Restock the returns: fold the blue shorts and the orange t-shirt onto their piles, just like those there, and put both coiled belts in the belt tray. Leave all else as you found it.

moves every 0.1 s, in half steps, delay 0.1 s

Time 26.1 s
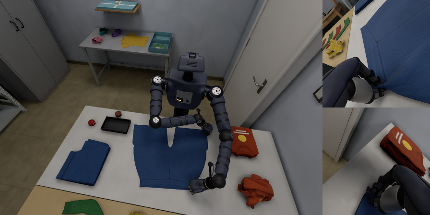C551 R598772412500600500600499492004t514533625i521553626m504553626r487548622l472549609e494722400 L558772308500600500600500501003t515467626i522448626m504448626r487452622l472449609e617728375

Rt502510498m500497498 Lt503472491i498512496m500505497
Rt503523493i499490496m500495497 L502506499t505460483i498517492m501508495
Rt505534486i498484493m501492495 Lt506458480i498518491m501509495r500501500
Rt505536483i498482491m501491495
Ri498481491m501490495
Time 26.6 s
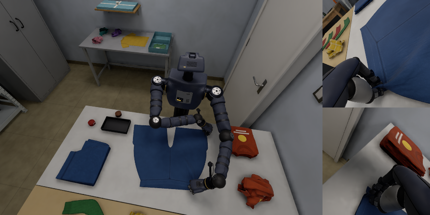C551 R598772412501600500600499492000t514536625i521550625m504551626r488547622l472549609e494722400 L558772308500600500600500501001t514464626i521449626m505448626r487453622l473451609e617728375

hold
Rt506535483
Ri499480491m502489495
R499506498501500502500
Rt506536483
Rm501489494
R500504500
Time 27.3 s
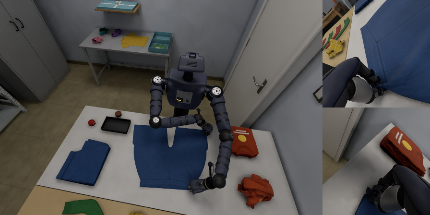C551 R598772411500600500600500492000t514536625i520549625m504551626r488547622l472549609e495721400 L558772307500600500600500501001t514464626i521448626m505448626r487453622l473451609e616728375

R497494500e498514504 L500498500
R494480499i498480490e494520505 L499490498
R488462501e490500500 L494480499
R484448502 L490470500
R480442503e481456492 L488468501
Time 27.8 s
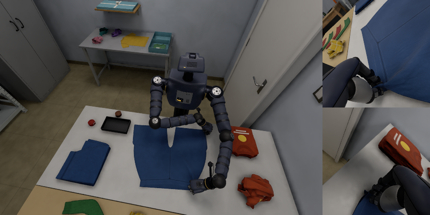C551 R597768411500600500600500492000t514537625i522550626m502550626r488547622l472549609e493723400 L558770307500600500600500501001t514464625i521448626m505448626r487453622l473451609e616727374

R474446505e475456494 L484470502
R468450501e470466497 L481472502500498500500
R464452502e466458498 L480474500
R461454502e460456500 L480474500
R461454504 L478474501
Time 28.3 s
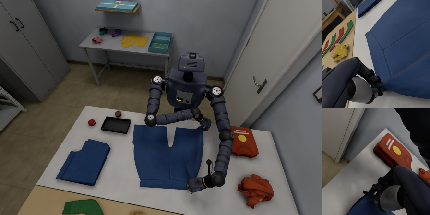C551 R589753412500600500600500492000t515537624i522551626m502550625r488547622l472549609e486712399 L554762308500600500600500502001t514464625i521448626m505448626r488453622l473451609e615724373

R461456504 L477476502500498500500
R460458503 L477478502
R458458501499500498500 L477476502
R455460504500500497500 L477478502
R454460502500500497500 L476478501
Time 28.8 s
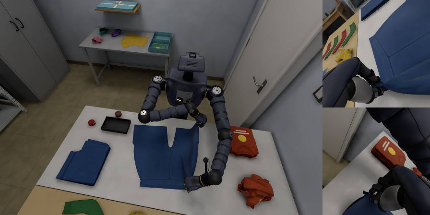C551 R578741413501600500600499492000t515538624i522551626m502549625r488547622l472549609e475705401 L547756308500600500600500503001t514464625i521448626m505448626r488453622l473451609e611720372

R454462502500500497500 L476478501500498500500
R452464503 L476480501
R452464503500500497500 L476482501
R452466503 L473482500
R448470504500500497500 L471482502
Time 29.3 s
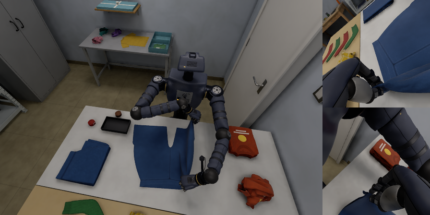C551 R565731413504600500600496492000t515538624i522551626m502549625r488547622l472549609e462702406 L541750308500600500600500504001t514464625i521448626m505448626r488453622l473451609e606716371

R447472502500500497500 L471484502500498500500
R445474504500500497500 L470486503
R445476504499500496500 L471486502498498501500
R445478504501498494500 L471488502498496501500
R444480505501498494500 L470488503
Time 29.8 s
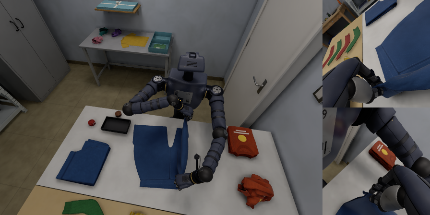C551 R551723414508600499599492492000t515538624i522551626m502549625r488547622l472549609e447702415 L533746309500600500600500505001t514464625i521448626m505448626r488453622l473451609e599713371

R444482505499500496500 L470490503
R442484503499500496500 L470490503500498500500
R444486502501500494500 L470492503
R455490504e464502545 L476494501500498500500
R467494502 L483496500
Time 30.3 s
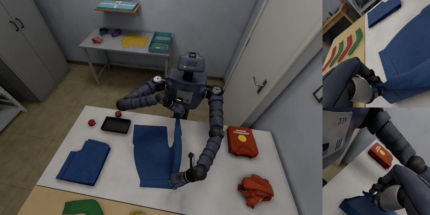C551 R535718415513599499599487493000t515538624i522551626m502549625r488547622l472549609e434706428 L525743310500600500600500507001t514464625i521448626m505448626r488453622l473451609e592710372

R484496502500500500500 L493496500
hold
hold
hold
hold
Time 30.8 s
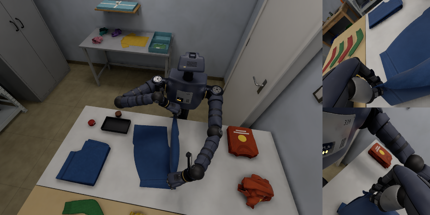C551 R531717416514599499599486493000t515538624i522551626m502549625r488547622l472549609e430706433 L522743310500600500600500508001t514464625i521448626m505448626r488453622l473451609e590709372

L500500500
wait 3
L500500500
hold
hold
L504500499
R502500499 L504500499500498500500 B500500498
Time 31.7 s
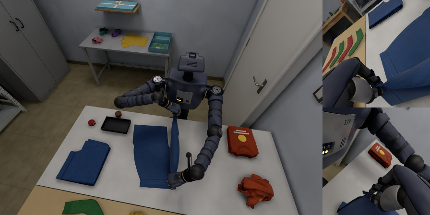C551 R531717416514599499599486493000t515538624i522551626m502549625r488547622l472549609e430706433 L522743310500600500600500508001t514464625i521448626m505448626r488453622l473451609e590709372

L506500498 B500500495
R503498500500498500500 L507498500 B500500493
R503498500 L507498500 B500500491
R506500498500498500500 L513500498500498500500 B500500489
R508500497500496500500 L519500496500496500500 B500500488
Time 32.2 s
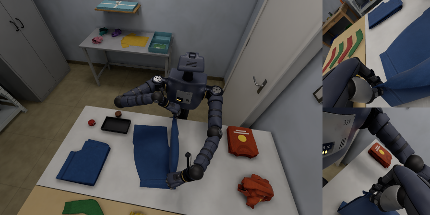C551 R530717416514599499599486492000t515538624i522551626m502549625r488547622l472549609e430706434 L521743310500600500600500507001t514464625i521448626m505448626r488453622l473451609e590710371

R510500497500496500500 L526498495500496500500 B500500487
R512500496500496500500 L529498496500496500500 B500500485
R512498496500496500500 L532500493500494500500 B500500484
R512498496500494500500 L532500493500494500500 B500500482
R514500495500494500500 L537500492500494500500 B500500481
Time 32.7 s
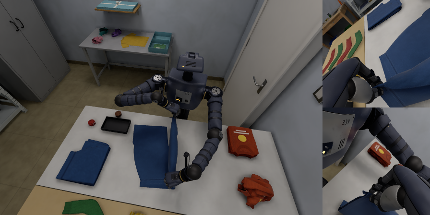C551 R529717416514599499599486490000t515538624i522551626m502549625r488547622l472549609e430706437 L518743310500600500600500506001t514464625i521448626m505448626r488453622l473451609e590712368

R518500494500494500500 L541500492500494500500e542506496 B500500480
R518500494500492500500 L546500491500492500500e546506495 B500500480
R520500493500492500500 L548498491500492500500e544508495 B500500478
R520498493500492500500 L548500491500492500500e542510496 B500500477
R520498493499492498500 L550500490500492500500e543510498 B500500477
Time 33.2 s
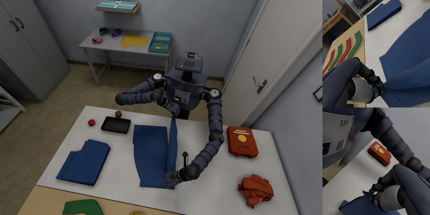C551 R529718416514599499599486489000t515538624i522551626m502549625r488547622l472549609e431706441 L517743311500600500600500505001t514464625i521448626m505448626r488453622l473451609e593715364

R520500493499492498500 L554498489500492500500e546508498 B500500477
R521500492500492500500 L556500488500492500500e547508500 B500500476
R522500493500490500500 L554500489500490500500 B500500476
R522500493500490500500 L554500489500490500500 B500500476
R521500492500490500500 L557500490502490499500 B500500476
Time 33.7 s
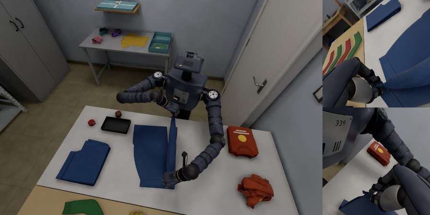C551 R528717417514599498598486489000t515538624i522551626m502549625r488547622l472549609e432706446 L515743311500600500600500505001t514464625i521448626m505448626r488453622l473451609e595717360

R523498490500490500500 L559498488502492499500 B500500476
R523498490500492500500 L558498487500492500500 B500500477
R522500493500492500500 L556500488500490500500 B500500478
R522500493500490500500 L554500489500490500500 B500500478
R521500492500490500500 L554500489500492500500 B500500479
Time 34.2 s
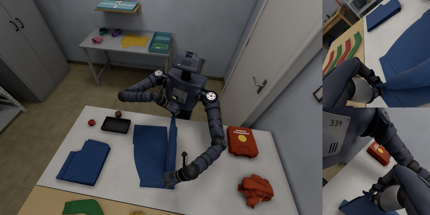C551 R528717416514599499598486489000t515538624i522551626m502549625r488547622l472549609e434707450 L516743311500600500600500505001t514464625i521448626m505448626r488453622l473451609e597720357

R520500493500492500500 L552500489500492500500 B500500480
R520498493500492500500 L550500490500492500500 B500500481
R518498494500492500500 L548500491500492500500 B500500482
R518500494500494500500 L546498491500492500500e540496503 B500500483
R516500495500494500500 L543498490502494499500e538492504 B500500485
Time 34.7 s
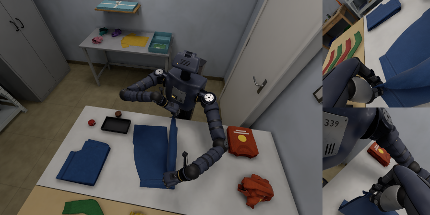C551 R529717416514599499598486490000t515538624i522551626m502549625r488547622l472549609e436707453 L517743311500600500600500505001t514464625i521448626m505448626r488453622l473451609e599721355

R515498494500494500500 L540498490500494500500 B500500487
R514498495498494501500 L537500492500494500500 B500500488
R514500495498494501500 L534500495500494500500 B500500490
R512500496500496500500 L528498494500496500500 B500500491
R510500497500496500500 L524500495500496500500 B500500493
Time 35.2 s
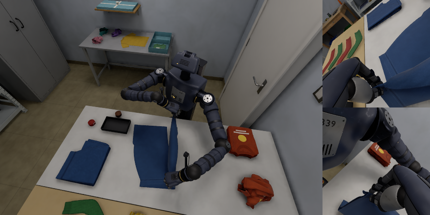C551 R529717416513599499599487491000t515538624i522551626m502549625r488547622l472549609e438706454 L519743310500600500600500506001t514464625i521448626m505448626r488453622l473451609e602720354

R506500498500496500500 L520500497 B500500495
R506500498 L518500497500498500500 B500500497
R506498498499498498500 L515500496500496500500
R504498499 L510500497
R503500500500498500500 L509498498
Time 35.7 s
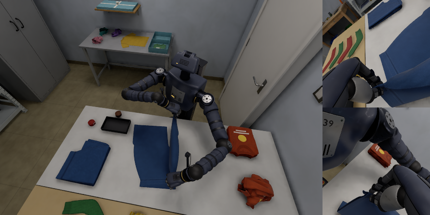C551 R530717416514599499599486492000t515538624i522551626m502549625r488547622l472549609e440706454 L521743310500600500600500508001t514464625i521448626m505448626r488453622l473451609e604720354

hold
hold
hold
hold
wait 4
R487500502 L493498500499500498500
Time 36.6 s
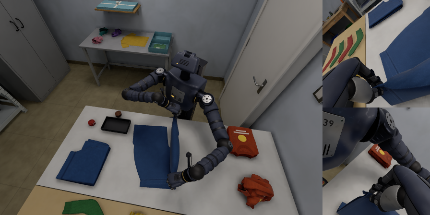C551 R531717416514599499599486493000t515538624i522551626m502549625r488547622l472549609e440707454 L522743310500600500600500508001t514464625i521448626m505448626r488453622l473451609e605720354

R471502502500500497500 L486500501
R455504504499500496500 L474500502498502494500
R444506505500500493500 L467502502497502492500
R441508504500500493500 L465502504497502492500
R441510504501500494500 L467504502497502492500
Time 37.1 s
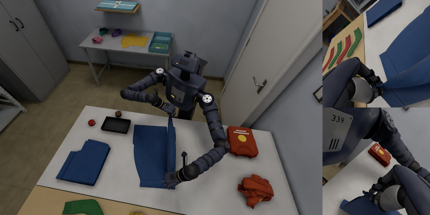C551 R520719416518598499598482493000t515538624i522551626m502549625r488547622l472549609e435711460 L517743310504600498600496507001t514464625i521448626m505448626r488453622l473451609e600720353

R442512503501500494500 L470504503498502491500
R442516503501500494500 L470506503500502493500
R441518504499500496500 L468506501498502494500
R441518504498500494500 L467508502497502492500
R444518505500500493500e484518545 L467508502497502492500
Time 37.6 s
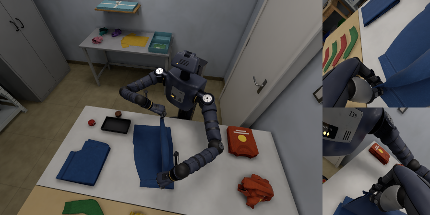C551 R504723417523597498597477493000t515538624i522551626m502549625r488547622l472549609e430718472 L508745310511599497599489505001t514464625i521448626m505448626r488453622l473451609e590719352

R445522504501500494500 L470510503498502491500
R447526502501500494500 L471512502497502490500
R448530504500500493500 L471514502497502490500t505461481
R451534504500500493500 L472518503498502491500
R452536503501500494500 L474518502498504491500
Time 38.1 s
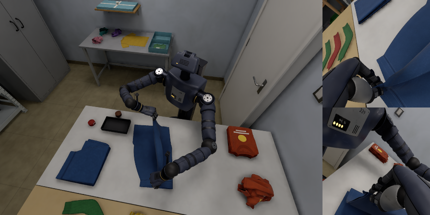C551 R490730418530595498595470493000t515538624i522551626m502549625r488547622l472549609e427724482 L500748311520598495598480504001t514464626i521448626m505448626r488453622l473451609e579717352

R454538502499500496500 L476520501498504491500
R457540502499500496500 L476522501498502491500
R456542505501500494500 L476524501497502492500
R457542502501500494500 L476524501496502491500
R457542502498500494500 L477522502497502490500
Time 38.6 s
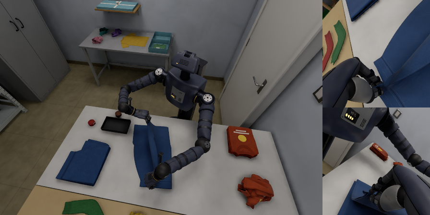C551 R478741419536593498593464493000t515538624i522551626m502549625r488547622l472549609e427731490 L493755311528596492596472502000t514463625i521448626m505448626r488453622l473451609e569717354

R458544504498500494500 L477522502498502491500
R460546503500500493500e502512516 L477524502498504491500
R462546503501500494500 L478524501497504490500
R462546503501500494500 L480526500499504488500
R465546504500500493500 L480526500498504491500
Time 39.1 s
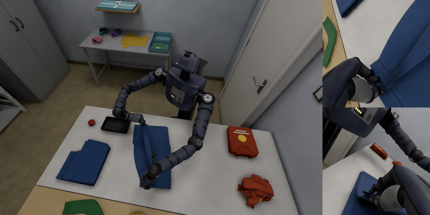C551 R467753420541591497591458493000t515538624i522551626m502549625r488547622l472549609e428735495 L488761312537592490593463500000t514463625i521448626m505448626r488453622l473451609e558716357

R472538503 L483520500498502494500
R481526502500500497500 L490514500498502494500
R491514502 L496506501
R497504500
hold
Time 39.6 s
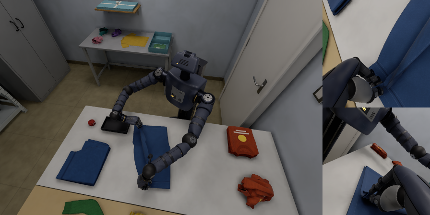C551 R461761420545589497589455493000t515538624i522551626m502549625r488547622l472549609e429738496 L485765312542590488591458498000t514463625i521448626m505448626r488453622l473451609e549714361

hold
hold
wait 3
R498504501501500504500 L500502500500500503500
R497508502500500510500 L500504500500500507500
R496512501501500514500 L497506500501500512500
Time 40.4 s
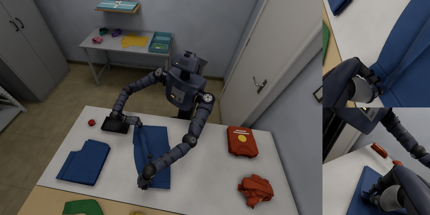C551 R461761420544590497590456493000t515538624i522551626m502549625r488547622l472549609e429738495 L484765312541590488591459498000t514463625i521448626m505448626r488453622l473451609e550715361

R493518500502500516500 L497506500501500514500
R493520500502500519500 L497508500501500514500
R493520500500500520500 L499508498501500514500
R491518502500500520500 L497508500499500516500
R492518503502500519500 L497508500499500516500
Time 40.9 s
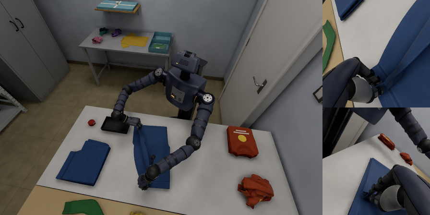C551 R459766420529596498595471493000t515538624i522551626m502549625r488547622l472549609e428737496 L483767312530595489595470498000t514463625i521448626m505448626r488453622l473451609e556719359

R494516502502500516500 L497506500501500512500
R496512501501500512500 L500504500500500507500
L500502500
hold
hold
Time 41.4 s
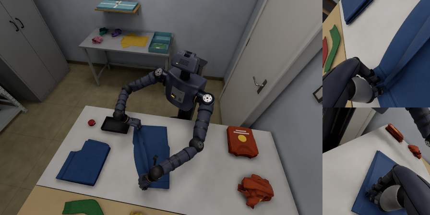C551 R457770420517599499598483493000t514538624i522551626m502549625r488547622l472549609e428736496 L482769312521597489598479498000t514463625i521448626m505448626r488453622l473451609e561723358

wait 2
Rt504531485i497481491m502492495r500501500l500501500 Lt505465483i498519491m500509495r500498500l499498501
Rt503516493i498493496m502501498r499507500l498508501 Lt503480492i499506497m499500498r500493500l498492501
Rt501497499i499510500m501512500r500515500l499516501 Lt501502498i500492499m499489499r499483500l498486501
Rt501488500i499511499m501511499r500518500l500518501 Lt501511499i500486499m500486500r500481500l499483500
Rt501485501i500516500m501514500l501512500 Lt501514500i500486499m500487500r500486500l501486500
Rm501510500r500508500l501506499 Lt500514500i500489499m500493500l502493499
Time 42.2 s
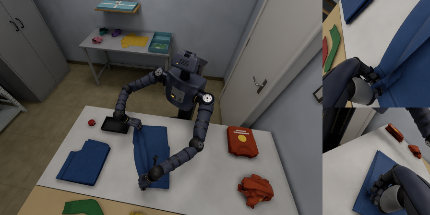C551 R457770420517599499598483493006t515536623i521558625m503558625r487560622l471563610e428736496 L482769312521597489598479498009t515464624i521441625m504439625r487439622l471439610e561723358

Rt500496501i500506500m501506501l501503499 Lt500505500i500497500m500498500l502496499
Ri500500499 L498500501t499500500r500499500
R500500500t500501500i500499500 Lt500498500m500501500l500499500
Ri500499500 Li500501500
Lt500499500i500501500
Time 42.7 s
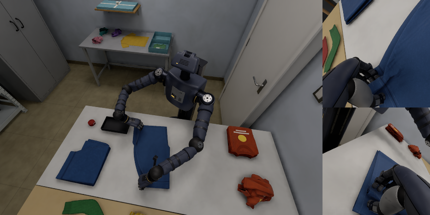C551 R457770420517598499598483493027t515526625i521568625m504568625r487568622l473570609e428736496 L482769312521597489598479498027t515475624i521432625m504432625r487432622l473430609e561723358

hold
hold
R487498502 L487498500500500503500
R471496502501502504500 L471496502496498505500
R458484501500504507500 L458486507495494506500
R453470500500504510500e488472501 L454474509492490506500
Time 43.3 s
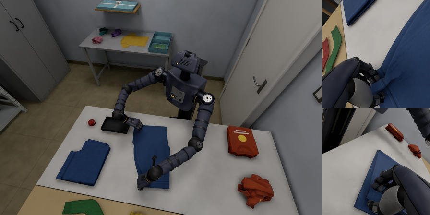C551 R454769420516599499598484492026t515526624i521567625m504568625r487568622l473570609e428735496 L479769312519597488598481499026t515474624i521433625m504433625r487432622l472430609e559723358

R460456497500506510500e486464498 L466458511492486509500e496482495
R472448493500508510500 L483446510494484509500
R480450490502508509500 L511444514500482510500
R485460486502506509500 L532450519503480510500
R488472484502504506500 L547460522503480510500
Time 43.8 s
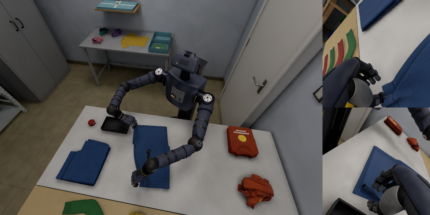C551 R444758419507600499599492486026t515526624i521567625m504568625r487568622l473570609e425727495 L472757315513598486599489513026t515474624i521433625m504433625r487432622l472430609e560719357

R489478486501504504500 L552466529503484510500
R492482489501504504500 L554472532504484509500
R492482489499504506500 L554476532504484509500
R493486488502504506500 L557484532503484508500
R494488485501504504500 L557490532505486506500
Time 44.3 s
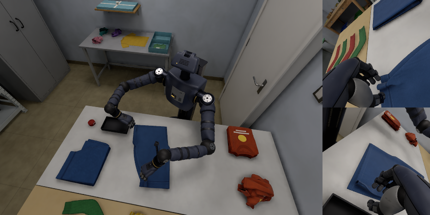C551 R441752416502600499598498482026t515526624i521567625m504568625r487568622l473570609e424723491 L486748323506599490596498529026t515474624i521433625m504433625r487432622l472430609e580722353

R492490483500504503500 L557494532506488505500
R491490484 L558498534505490504500
R492490486500502500500 L560500533504492502500
R494490485500502500500 L558500531504492499500
R492492483500504500500 L558500531504492499500
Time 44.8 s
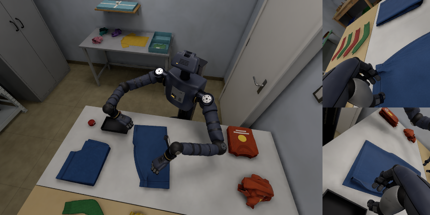C551 R439749411500600500598500479026t515526624i521567625m504568625r487568622l473570609e425721487 L502747332502600494592501540026t515474624i521433625m504433625r487432622l472430609e599724354

R494494485 L558500531506492501500e564486512
R494494485 L558500531504492502500
R495494486498502501500 L558500531504492502500
R495496486 L560500530506492501500
R495496486500502500500 L557500530506492501500
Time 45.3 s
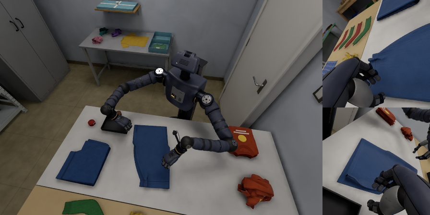C551 R437747407500600500597500477026t515526624i521567625m504568625r487568622l473570609e426720483 L518747340501600497588501547026t515474624i521433625m504433625r487432622l472430609e617721358

R496498488 L545500524503494500500
R498500491501502502500 L533500518503496500500
L517498510
hold
hold
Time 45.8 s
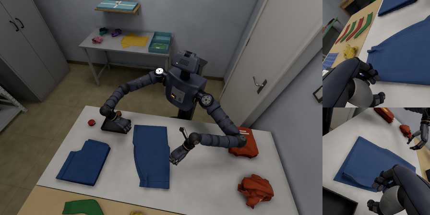C551 R436747404500600500597500476026t515526624i521567625m504568625r487568622l473570609e426719480 L529747346500600500586500551026t515474624i521433625m504433625r487432622l472430609e629716363

hold
hold
B501500501
B505500510
B513500527
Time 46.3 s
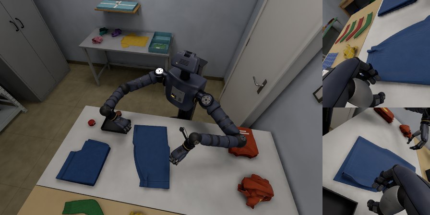C551 R436747404500600500597500476026t515526624i521567625m504568625r487568622l473570609e426719480 L529747346500600500586500551026t515474624i521433625m504433625r487432622l472430609e629717363

R499500496 L502502496 B520501545
R501502492 B525501556
B526501557
R502500499500500500500 B523501549
R500498503 B516501535
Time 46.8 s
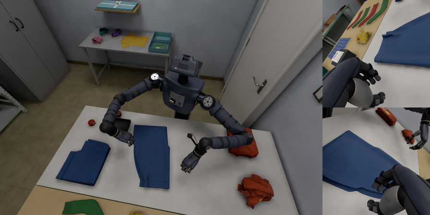C551 R445747373500600500600500494026t515526624i521567625m504568625r487568622l473570609e422719450 L547747333500600500575500566026t515474624i521433625m504433625r487432622l472430609e641716368

R499498506 B507500515
R498498507 L498498504
hold
hold
hold
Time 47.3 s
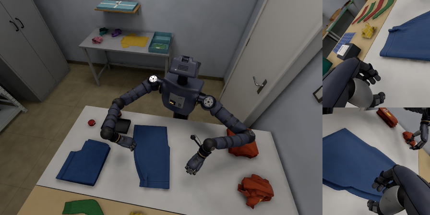C551 R448747367500600500600500498026t515526624i521567625m504568625r487568622l473570609e422719439 L552747332500600500572500569026t515474624i521433625m504433625r487432622l472430609e645717370

hold
hold
hold
hold
R500502500e501498502 L500502500e501494502
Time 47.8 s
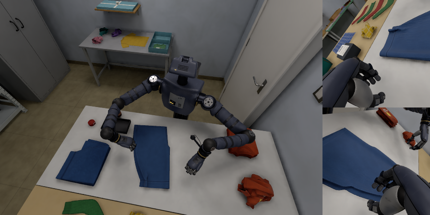C551 R448747367500600500600500498026t515526624i521567625m504568625r487568622l473570609e422719439 L552747331500600500572500569026t515474624i521433625m504433625r487432622l472430609e645717370

Re500492503 Le502488503
Re500488503 Le504480505
Re501484504 Le504476505
Re501480504 Le504472505
Re501480504 Le504472505
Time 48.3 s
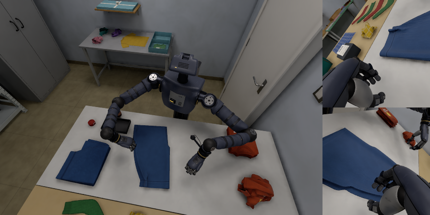C551 R448747367500600500600500498026t515526624i521567625m504568625r487568622l473570609e422716440 L552747331500600500572500569026t515474624i521433625m504433625r487432622l472430609e646713371

Re504482505 Le504474505
Re504480505 Le502472506
Re502478503 Le501470504
Re502480503 L500500500e501474504
R500498500e502486503 Le500480503
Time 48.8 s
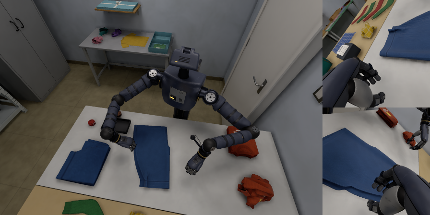C551 R448747367500600500600500498026t515526624i521567625m504568625r487568622l473570609e423711441 L552747331500600500572500569026t515474624i521433625m504433625r487432622l472430609e646705372

Re501490502 L500498500
hold
hold
R501498502500494500500t500498500i500502500m500501500r500502500l500502500 L494500505500498500500t500502500i500498500m500498500r500498500l500498500
R504498502500484500500t500490500i500510500m500510500r500510500l500510500 L487498512500494500500t500511500i500489500m500489500r500489500l500489500
